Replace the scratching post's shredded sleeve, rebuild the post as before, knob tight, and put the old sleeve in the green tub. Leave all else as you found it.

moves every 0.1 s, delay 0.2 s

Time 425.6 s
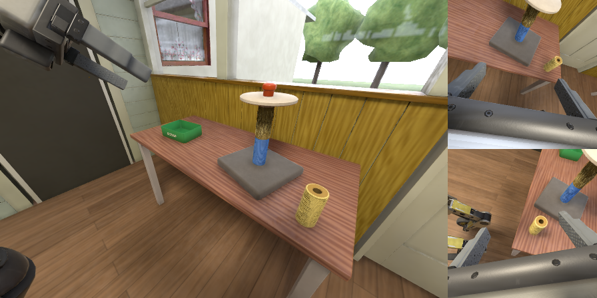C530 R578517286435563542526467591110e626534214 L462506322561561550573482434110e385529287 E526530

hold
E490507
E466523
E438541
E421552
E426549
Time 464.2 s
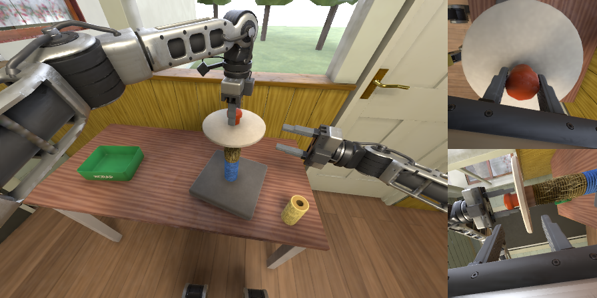C544 R540568334409500541500600500060e624555248 L508564350500600500520500598044e449518310 E503544

hold
hold
L500500500500523500511
L500500500500546500500
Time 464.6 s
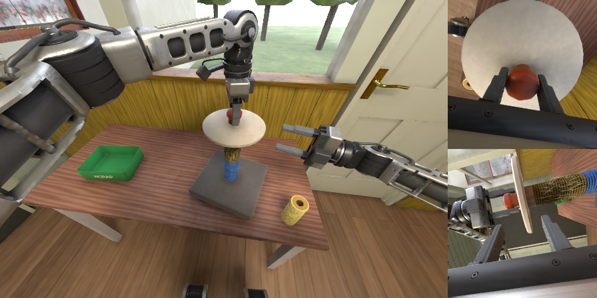C544 R540568334409500541500600500060e624555248 L508564350500600500492500600044e449517310 E503544

L500500500500554500500
L500500500500555500500
L500500500500555500500
L500500500500555500500
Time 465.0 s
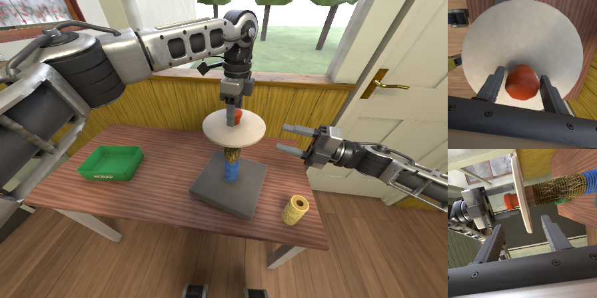C544 R540568334409500541500600500060e624555248 L508564350500600500545500589055e449518310 E503544

L500500500500555500500
L500500500500555500500
L500500500500555500500
L500500500500554500500
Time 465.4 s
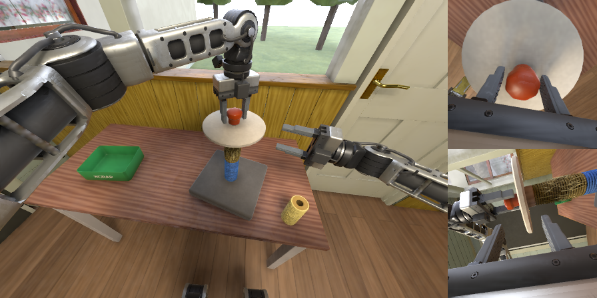C544 R540568334409500541500600500060e624555248 L508564350500600500593500536055e449519310 E503544

L500500500500554500500
L500500500500555500500
L500500500500555500500
L500500500500555500500
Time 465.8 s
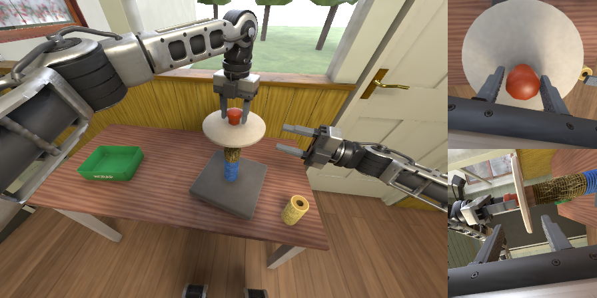C544 R540568334409500541500600500060e624555248 L508564350500600500585500447055e449520310 E503544

L500500500500555500500
L500500500500554500500
L500500500500554500500
L500500500499555500500
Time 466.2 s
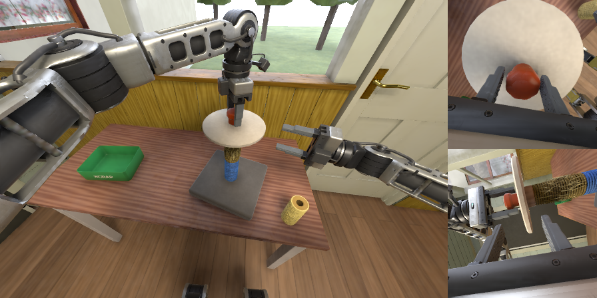C544 R540568334409500541500600500060e624555248 L508564350500600500518500402055e449520310 E503544

L500500500499555500500
L500501500500555500500
L500501500500555500500
L500500500500554500500
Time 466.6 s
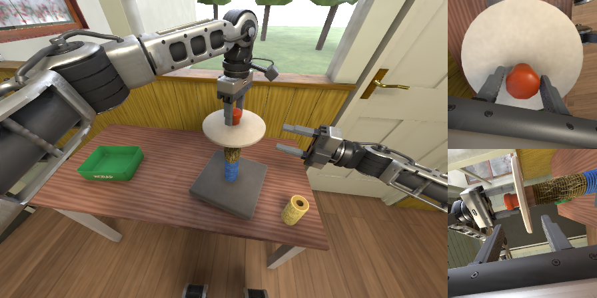C544 R540568334409500541500600500060e624555248 L508564350500600500439500420055e449521310 E503544

L500499500500554500500
L500500500500555500500
L500500500500555500500
L500500500500547500460
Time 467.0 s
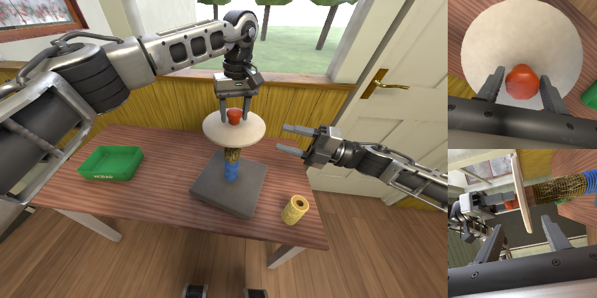C544 R540568334409500541500600500060e624555248 L508564350500600500400500491055e449521311 E503544

L500500500500509500460
L500500500500468500460
L500500500500448500490
L500500500500445500490
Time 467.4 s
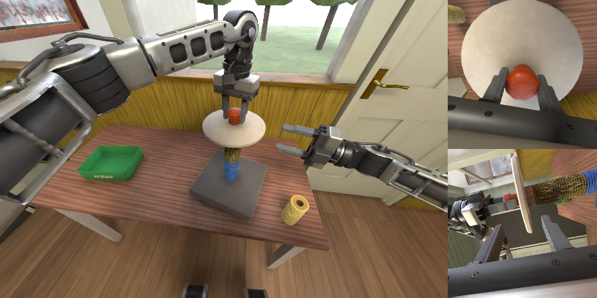C544 R540568334409500541500600500060e624555248 L508564350500600500410500544044e449521311 E503544

L500500500500445500490
L499500500500445500500
L499500500500445500500
L499500500500445500500
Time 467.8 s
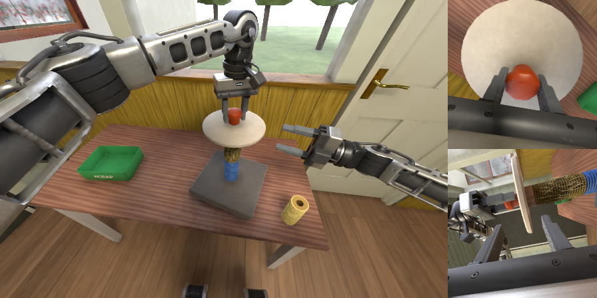C544 R540568334409500541500600500060e624555248 L508564350500600500403500476044e449521311 E503544

L499500500500446500500
L499500500500446500500
L499500500500445500500
L499500500500445500500
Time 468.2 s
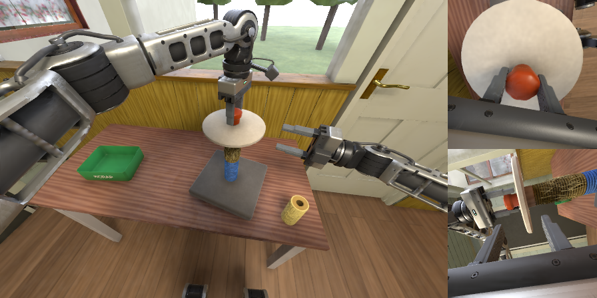C544 R540568334409500541500600500060e624555248 L508564350500600500462500408044e449520310 E503544

L499500500500445500500
L499500500500445500500
L499500500500445500500
L499500500500445500500
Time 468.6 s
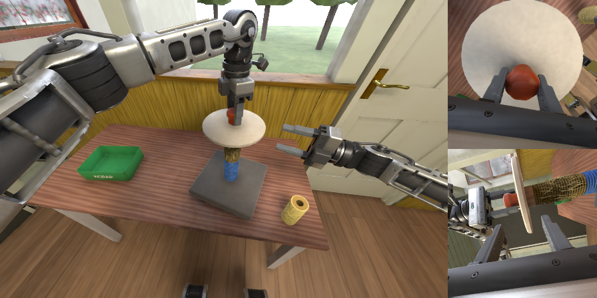C544 R540568334409500541500600500060e624555248 L508564350500600500543500410044e449520310 E503544

L499500500500445500500
L499500500500445500500
L499500500500446500500
L499500500500446500500
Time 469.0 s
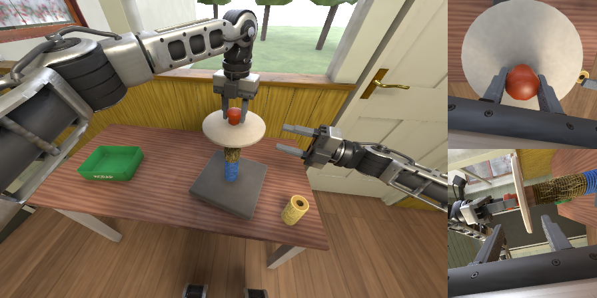C544 R540568334409500541500600500060e624555248 L508564350500600500596500471044e449519310 E503544

L500500500500445500500
L500500500500445500500
L500500500500445500500
L500500500500445500500
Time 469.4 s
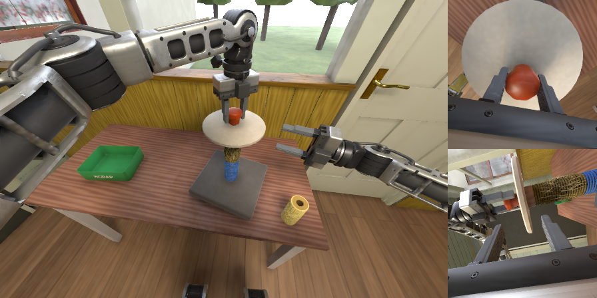C544 R540568334409500541500600500060e624555248 L508564350500600500586500551044e449519310 E503544

L500500500500446500500
L500500500500447500500
L500500500500456500500
L500499500500468500500
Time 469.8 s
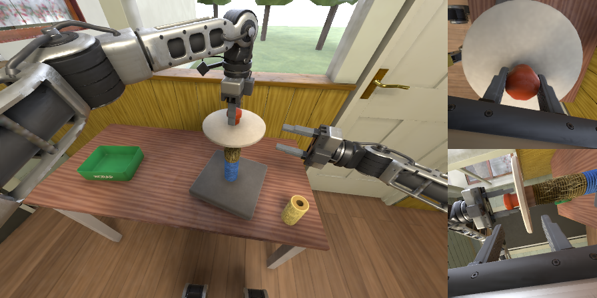C544 R540568334409500541500600500060e624555248 L508564350500600501521499598044e449518310 E503544

L500498500500483500500
L500496500500494500500
hold
hold
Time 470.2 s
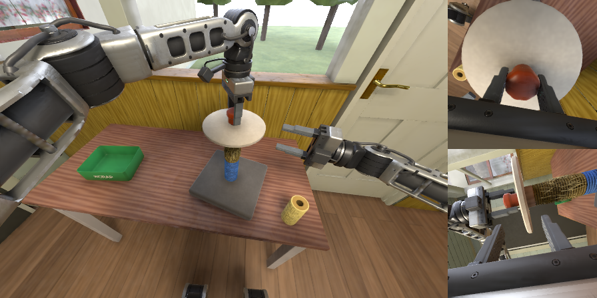C544 R540568334409500541500600500060e624555248 L508564350500600500473500596044e449517310 E503544

hold
R497500502 L500495500500502500500
R493501505 L499490500500505500500
R485502510 L496487499500508500500
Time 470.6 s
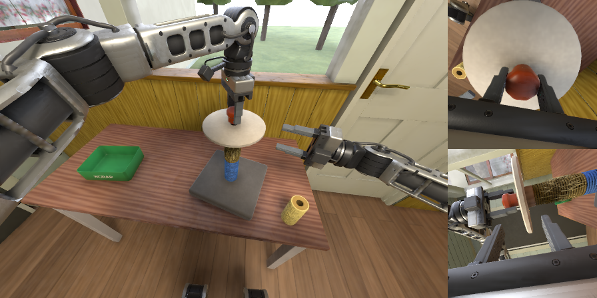C544 R540568334409500541500600500060e624555248 L508563350500600500470500596044e449517310 E503544

R479503515 L490487497500511500500
R474502516 L479492493500514500500e476493499
R472502515 L469498490499516500500
R472501514 L463501489499517500500
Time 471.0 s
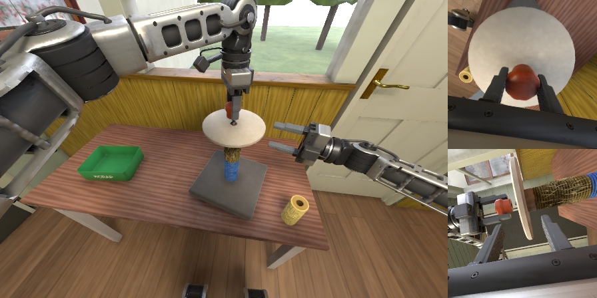C544 R534569338409500541500600500060e621558254 L506558350500600501482499598044e447515309 E503544

R475500512 L462502489500518500500
R481500509 L462501489500518500500
R488500505 L462501488499518500500
R494500502 L462501488499518500500
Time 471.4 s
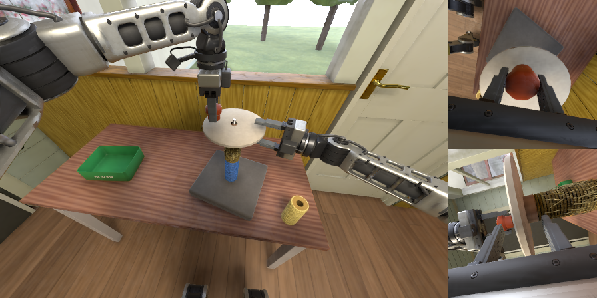C544 R522569344409500541500600500060e615562263 L491559345500600501508499600044e430514308 E503544

R499500501500500500460 L462501488500518500500
R500500500500500500460 L462501488500518501500
R500500500500500500460 L462502489500518501500
R500500500500500500480 L464503490500518500500
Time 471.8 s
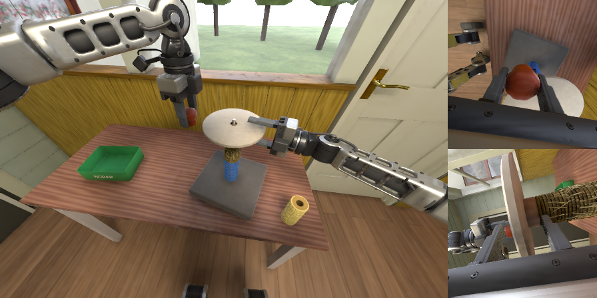C544 R518569345409500541500600500060e613563266 L476559340501600500532500595044e413517302 E503544

R500498500 L466506490499518500500
R500491500 L471511491499519500500
R500481500 L476515493500519500500
R500469500 L482520494500518500500
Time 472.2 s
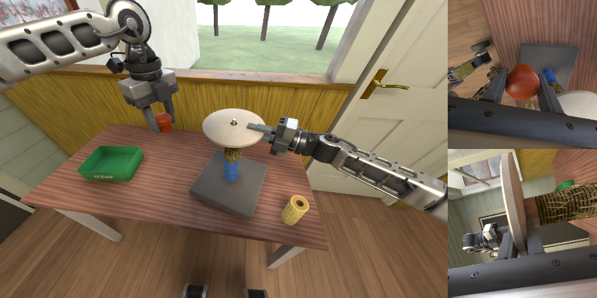C544 R518569345409500541500600500014e613562266 L458561335500600500559500580044e400520295 E503544

R502460500501500501500 L487526495500518500500
R508461500501502501500 L492531497500518500500
R518466500501504501500 L496535499500518501500
R532472500500507501500 L499538500500518500500
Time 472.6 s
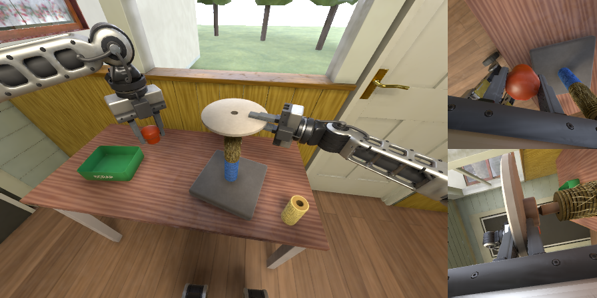C544 R519560346409501541501600500014e616555268 L450568332500600500578500563044e393525289 E503544

R543475501500509501500 L500539500500518500500e498512499
R548476501501510501500 L500539499501518500500e498511498
R549476501501511501500 L500539500501518500500e500512500
R549476501501511501500 L500539500500518500500
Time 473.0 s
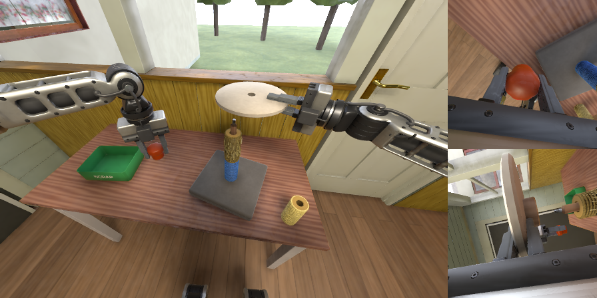C544 R529546346413501549501600499014e623546260 L449584332500600499592500539044e391531288 E503544

R549475501500511501500 L500539500500518500500
R548477501500511501500 L500539500500518500500
R544478501501510500500 L500539499500518500500
R535483501501508500500 L500539500500518500500
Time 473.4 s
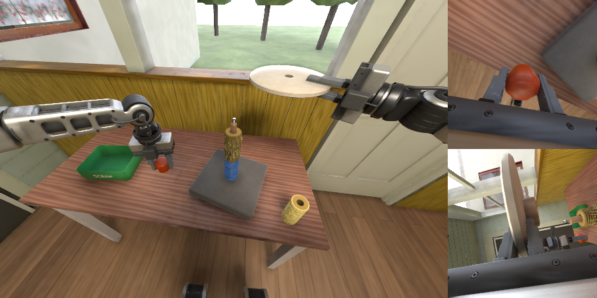C544 R554534346423500564500600499014e628538246 L448603332500600500600500509044e392536289 E503544

R524488501501505501500 L500539500500518500500
R511494501501503501500 L500539500500518499500
R503497500 L500539500501518499500
Re500496500 L500539500501518500500
